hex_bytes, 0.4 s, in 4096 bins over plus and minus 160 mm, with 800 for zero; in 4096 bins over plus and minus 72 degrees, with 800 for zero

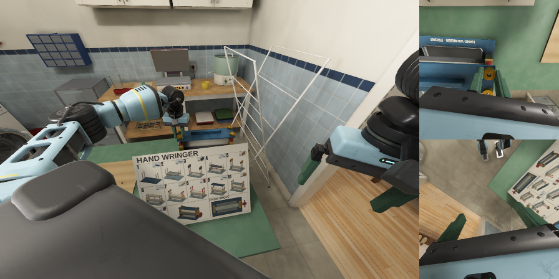R 246 246 143, 0 100 0, -89 0 46, 110. L -153 438 551, -2 100 0, -100 -2 6, 25. Base. Head 27 40. Camera 1439, 0 64 77, 100 0 0

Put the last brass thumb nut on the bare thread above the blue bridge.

8008008008008008000007FF7F78028048087FCAE2800800800800800
